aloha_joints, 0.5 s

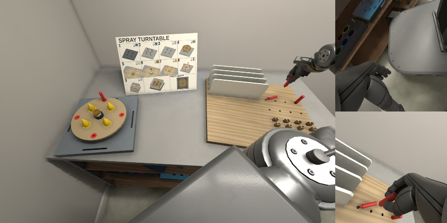R joints 92 117 -92 78 74 -55 26, 228 -780 986, 0 0 -100, 51 -86 0, 7, tips 13 29 104, 20 49 105, 5 49 105, -8 35 49, -18 35 44. L joints 13 35 -106 62 -12 -19 65, 110 257 432, -30 35 -89, -57 68 46, 81, tips 13 10 103, 18 -89 104, 3 -90 105, -11 -90 102, -24 -88 86. Torso joints 711. Base. Head -32 52. Camera 114 -42 1375, 52 -33 -79, -53 -85 0
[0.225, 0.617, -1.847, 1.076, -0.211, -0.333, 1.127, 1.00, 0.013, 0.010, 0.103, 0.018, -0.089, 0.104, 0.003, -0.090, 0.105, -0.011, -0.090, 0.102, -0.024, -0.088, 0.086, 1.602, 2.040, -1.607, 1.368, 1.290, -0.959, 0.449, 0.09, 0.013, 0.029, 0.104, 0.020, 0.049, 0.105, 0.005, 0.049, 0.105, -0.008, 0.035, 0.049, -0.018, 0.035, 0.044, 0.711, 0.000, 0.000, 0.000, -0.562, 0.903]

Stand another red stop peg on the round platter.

[0.224, 0.615, -1.847, 1.072, -0.211, -0.332, 1.127, 1.00, 0.013, 0.010, 0.103, 0.018, -0.089, 0.104, 0.003, -0.090, 0.105, -0.011, -0.090, 0.102, -0.024, -0.088, 0.086, 1.598, 2.058, -1.471, 1.768, 1.303, -1.104, 0.472, 0.00, 0.014, 0.036, 0.102, 0.019, 0.045, 0.104, 0.005, 0.047, 0.104, -0.008, 0.036, 0.048, -0.018, 0.035, 0.044, 0.712, 0.000, 0.000, 0.000, -0.561, 0.903]
